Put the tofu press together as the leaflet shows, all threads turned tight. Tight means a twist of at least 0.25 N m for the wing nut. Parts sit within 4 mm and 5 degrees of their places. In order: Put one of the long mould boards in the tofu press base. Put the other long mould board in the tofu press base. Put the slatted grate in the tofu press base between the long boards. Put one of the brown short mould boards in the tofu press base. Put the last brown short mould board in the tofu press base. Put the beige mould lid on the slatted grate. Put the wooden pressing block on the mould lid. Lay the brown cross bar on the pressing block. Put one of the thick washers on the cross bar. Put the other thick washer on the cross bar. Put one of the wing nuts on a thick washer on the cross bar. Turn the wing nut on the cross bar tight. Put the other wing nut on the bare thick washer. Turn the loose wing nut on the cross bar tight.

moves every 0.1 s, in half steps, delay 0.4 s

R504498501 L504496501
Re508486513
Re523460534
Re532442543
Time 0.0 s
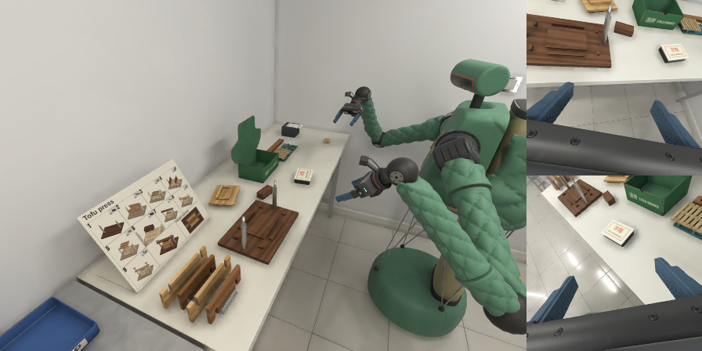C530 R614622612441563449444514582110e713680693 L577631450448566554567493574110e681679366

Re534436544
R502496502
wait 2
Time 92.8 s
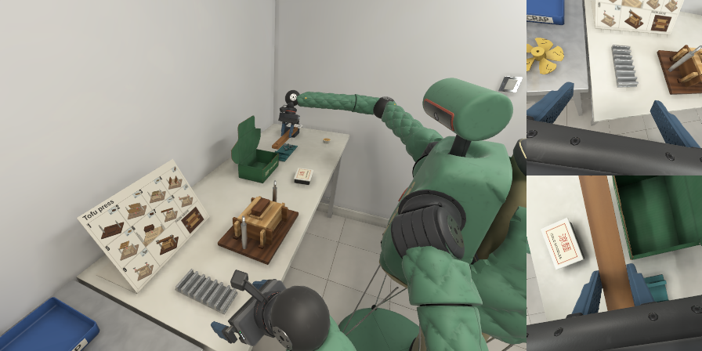C530 R533640603484592466409500542035e668598607 L488631338448566554567492574110e592679253

R475486395e458486494
R475486395
R475486395500502500500
R475488395
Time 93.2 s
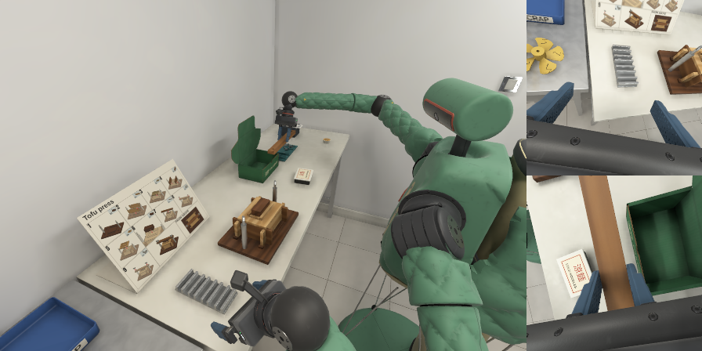C530 R527636579484592465409500542035e663595607 L488631338448566554567492574110e592679253

R477490395e443484489
R477490395e441482487
R476490393e436484484
R476492393e428484479
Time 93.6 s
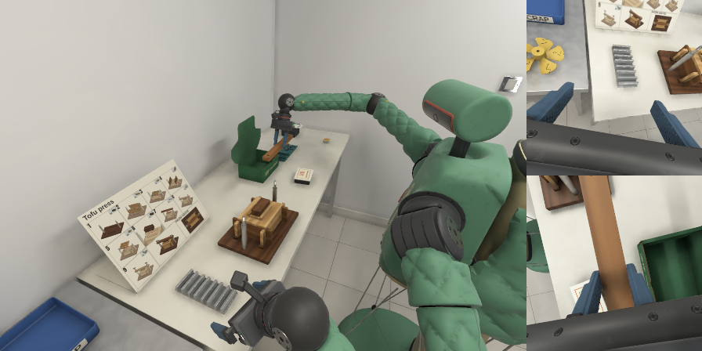C530 R521634556484593466410500543035e654592605 L488631338448566554567492574110e591679253

R475490395e429482477
R478492393e429482475
R477494395498502502500e429484473
R477494395e424484468
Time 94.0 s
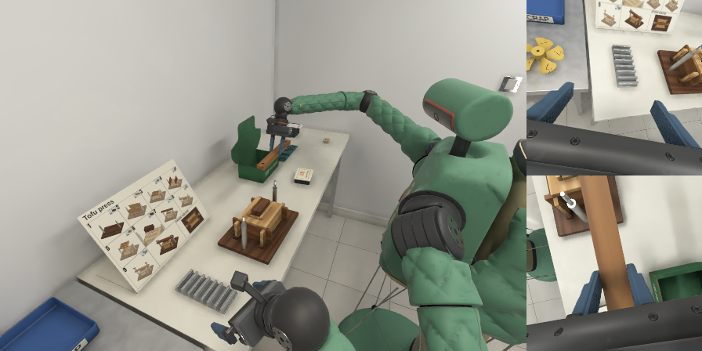C530 R515633533484593466410500543035e641588602 L488631338448566554567492574110e592679253

R478494393e419486463
R479496396500500500500e419484459
R480496392e418482455
R481498396e420484451
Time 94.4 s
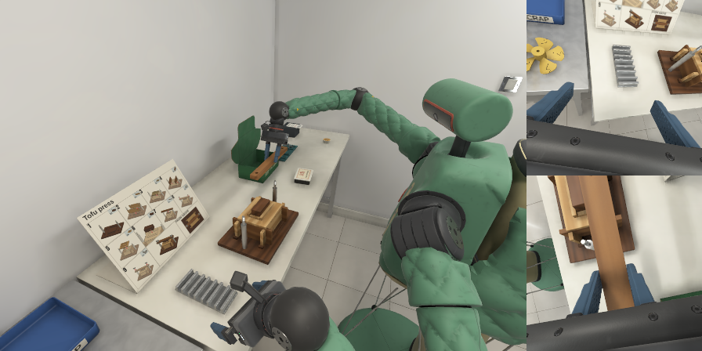C530 R509632509483592465410500544035e627584597 L488631338448566554567492574110e592679253

R481500396e421488449
R483508398e423492448
R486518403
R492530434
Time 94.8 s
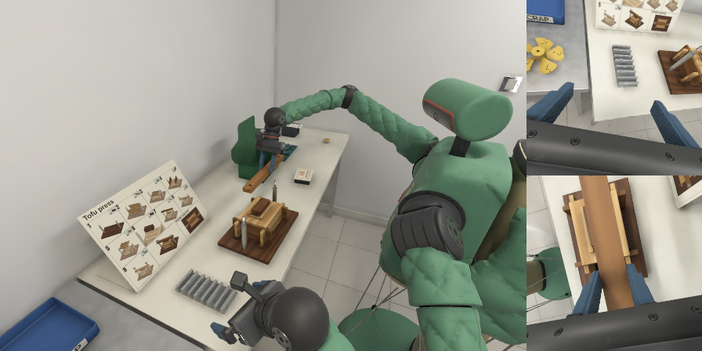C530 R504632486484592465410500544035e610579589 L488631338448566554567492574110e592679253

R497532467
R503522490
hold
hold
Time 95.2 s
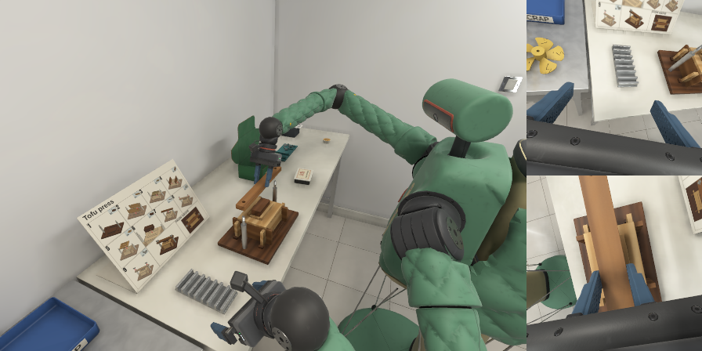C530 R500636464484592466410500544035e594576578 L488631338448566554567492574110e592679253

R502496498
hold
R502496500
hold
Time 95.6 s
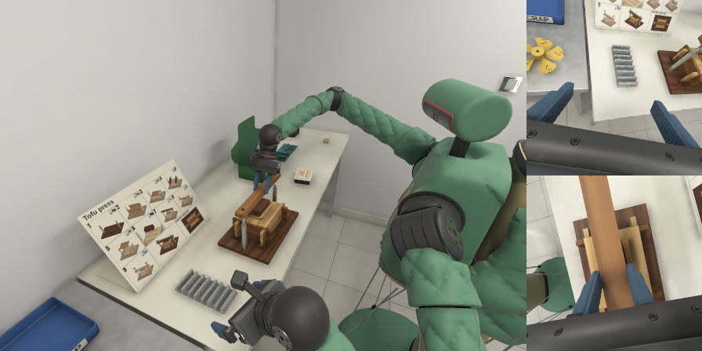C530 R499640462483592465410500544035e591578576 L488631338448566554567493574110e591679253

R504494503
hold
R504496501
hold
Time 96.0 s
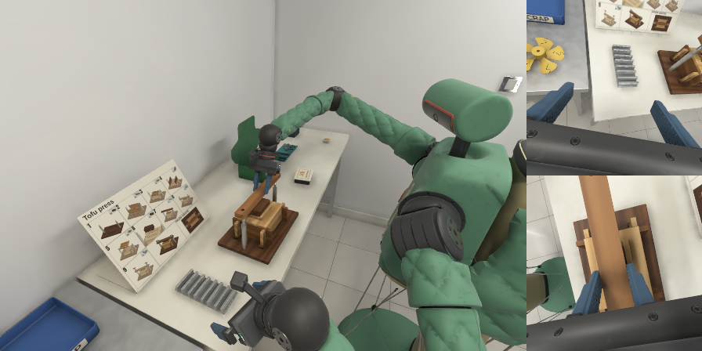C530 R499640462483592465410500544035e591578576 L488631338448566554567492574110e592679253

hold
R504504501498502502500
R504512503
R504520503
R504522501
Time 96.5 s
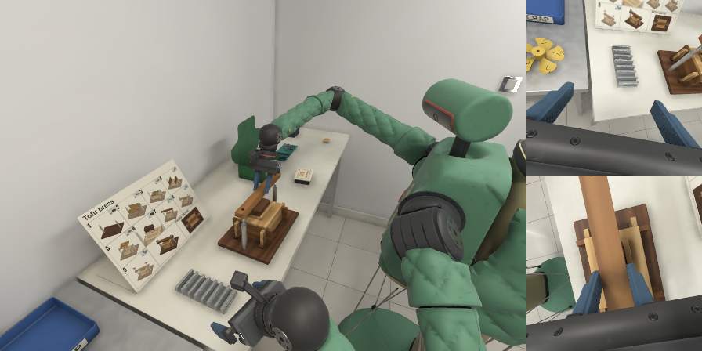C530 R499640462483592465410500544035e591578576 L488631338448566554567492574110e592679253

R504512501
hold
hold
hold
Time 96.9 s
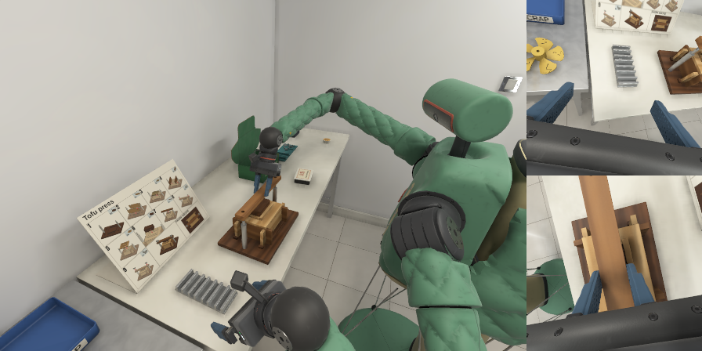C530 R499644462483592464411500545035e591580577 L488631338448566554567492574110e592679253

hold
R502514500
R502530500e488516496
R502534500e488516496
R502526500
R504514501
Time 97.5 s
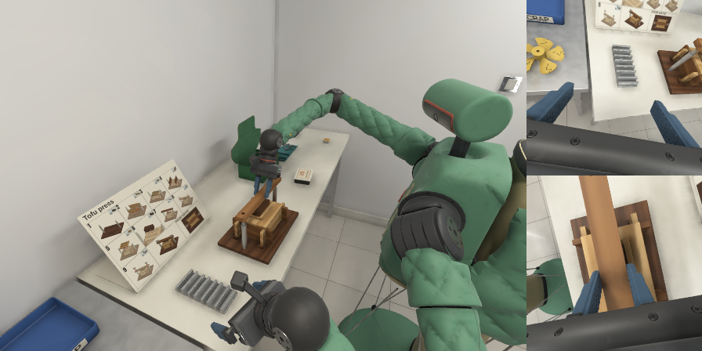C530 R500645462482592465411500545035e591581577 L488631338448566554567492574110e592679253

R504502501
hold
hold
R502500500500500500521
